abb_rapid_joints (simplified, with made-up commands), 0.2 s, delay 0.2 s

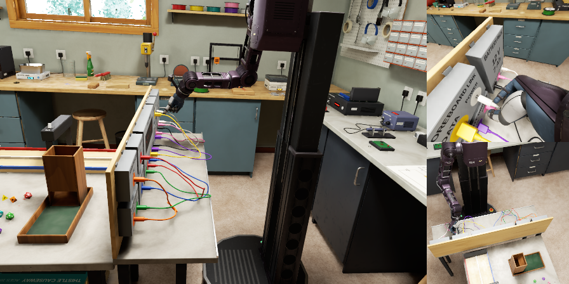R joints -2 20 -13 98 -8 -69 128, 455 -237 181, 58 32 -75, 1 -92 -39, 6, tips 13 26 104, 13 53 105, 5 36 62, -8 34 56, -18 33 50. Torso joints 930. Base. Camera 351 1173 611, -8 -92 -38, -100 7 6
MoveAbsJ [-2.2,19.6,-13.3,98.1,-7.7,-68.7,127.5], v10, fine, tool0;
g_MoveTo 6.4;
Set_thumb [12.7,25.6,104.3];
Set_index [12.9,53.0,105.4];
Set_middle [5.5,36.3,62.1];
Set_ring [-8.0,34.1,55.7];
Set_little [-18.1,33.2,49.6];
Set_torso [930.2];
Set_base [0.0,0.0,0.0];

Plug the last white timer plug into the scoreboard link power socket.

MoveAbsJ [-2.1,19.7,-13.1,98.4,-7.6,-69.0,127.3], v10, fine, tool0;
g_MoveTo 0.6;
Set_thumb [12.7,29.6,104.3];
Set_index [13.9,48.0,105.4];
Set_middle [5.5,36.3,61.9];
Set_ring [-8.0,33.8,55.7];
Set_little [-17.6,33.3,49.1];
Set_base [0.0,-0.1,0.0];
